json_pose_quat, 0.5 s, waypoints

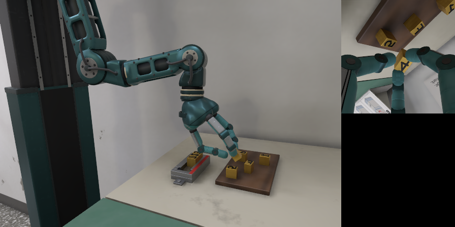R 471 153 899, 62 15 -77, 69 36 63, 20, tips 0 -12 148, 18 10 152, -19 11 152. Camera 745 -367 1129, -64 73 -22, 76 65 -4
{"arm": {"position": [0.471, 0.153, 0.899], "rotation": [0.234, 0.510, 0.790, 0.247], "gripper": 0.020, "thumb": [0.000, -0.012, 0.148], "index": [0.018, 0.010, 0.152], "middle": [-0.019, 0.011, 0.152]}}

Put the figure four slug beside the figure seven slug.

{"arm": {"position": [0.413, 0.129, 0.899], "rotation": [0.196, 0.153, 0.960, 0.130], "gripper": 0.006, "index": [0.007, 0.004, 0.146], "middle": [-0.007, 0.004, 0.146]}}
